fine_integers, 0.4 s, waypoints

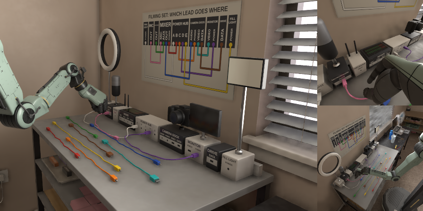R 572 386 873, 21 49 -84, 74 -65 -19, 5, tips 20 38 148, 21 74 150, 8 52 89, -13 48 79. Base. Camera 209 -1006 1217, 44 87 -22, 89 -45 3
57247,38576,87318,-24812,-10415,-5687,539,1951,3839,14828,2098,7375,15038,833,5201,8908,-1344,4816,7935,0,0,0

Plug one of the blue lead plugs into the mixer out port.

55810,35616,87241,-21816,-15663,-5157,566,1933,3885,14833,2089,7366,15037,831,5203,8921,-1342,4797,7894,2,0,0
